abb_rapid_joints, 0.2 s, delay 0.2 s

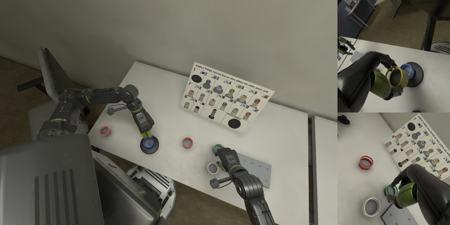R joints 30 79 -44 128 71 -44 5, 386 -240 146, 5 6 -100, 74 67 8, 11, tips 15 29 124, 15 66 126, 6 44 74, -10 40 66, -22 39 59. L joints 40 51 -48 126 94 -82 -50, 291 128 141, 1 0 -100, 38 93 1, 50, tips 15 -15 124, 24 -80 125, 6 -81 125, -10 -43 56, -22 -41 51. Torso joints 461. Base. Camera 161 -123 877, 35 26 -90, 59 -81 0
T_ROB_R: MoveAbsJ [29.8,78.7,-43.7,128.3,71.2,-44.4,4.9], vmax, fine, tool0;
T_ROB_R: g_MoveTo 10.9;
T_ROB_R: Set_thumb [14.9,28.7,124.3];
T_ROB_R: Set_index [15.1,65.6,125.5];
T_ROB_R: Set_middle [6.0,43.5,74.2];
T_ROB_R: Set_ring [-9.8,40.2,65.8];
T_ROB_R: Set_little [-21.7,39.2,59.3];
T_ROB_L: MoveAbsJ [39.6,51.0,-47.6,126.2,93.5,-82.2,-49.9], vmax, fine, tool0;
T_ROB_L: g_MoveTo 49.8;
T_ROB_L: Set_thumb [14.7,-15.4,124.3];
T_ROB_L: Set_index [24.2,-79.7,125.3];
T_ROB_L: Set_middle [6.1,-80.6,125.2];
T_ROB_L: Set_ring [-9.6,-42.8,55.8];
T_ROB_L: Set_little [-21.7,-41.4,51.1];
Set_torso [460.5];
Set_base [0.0,0.0,0.0];

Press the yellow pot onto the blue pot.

T_ROB_R: MoveAbsJ [26.6,84.5,-43.7,114.6,81.5,-37.0,-4.5], vmax, fine, tool0;
T_ROB_R: g_MoveTo 10.5;
T_ROB_R: Set_thumb [14.9,28.6,124.3];
T_ROB_R: Set_index [14.9,65.4,125.5];
T_ROB_R: Set_middle [5.9,43.7,74.5];
T_ROB_R: Set_ring [-9.8,40.1,65.7];
T_ROB_R: Set_little [-21.4,39.2,59.0];
T_ROB_L: MoveAbsJ [42.4,44.9,-51.9,128.9,91.6,-83.9,-45.9], vmax, fine, tool0;
T_ROB_L: g_MoveTo 34.9;
T_ROB_L: Set_thumb [17.7,-47.9,115.8];
T_ROB_L: Set_index [22.2,-61.8,122.3];
T_ROB_L: Set_middle [5.9,-64.1,121.2];
T_ROB_L: Set_ring [-10.2,-42.4,55.9];
T_ROB_L: Set_little [-21.0,-40.5,51.8];
Set_base [0.0,-0.2,0.0];
